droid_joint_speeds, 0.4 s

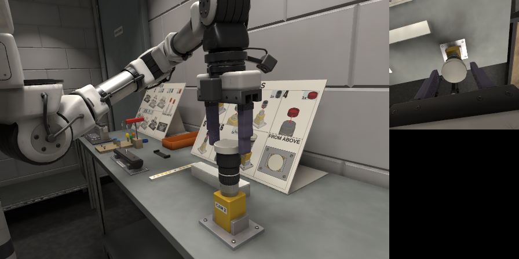R joints -23 110 68 118 62 98 78, 521 -256 173, 1 0 -100, 1 -100 0, 67. Torso joints 593. Base. Camera 249 -555 289, 55 81 -22, 82 -57 -6

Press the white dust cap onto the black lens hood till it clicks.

[0.02, 0.09, -0.12, -0.12, -0.10, 0.11, 0.03, 0.39, 0.001, 0.000, 0.000, 0.000]
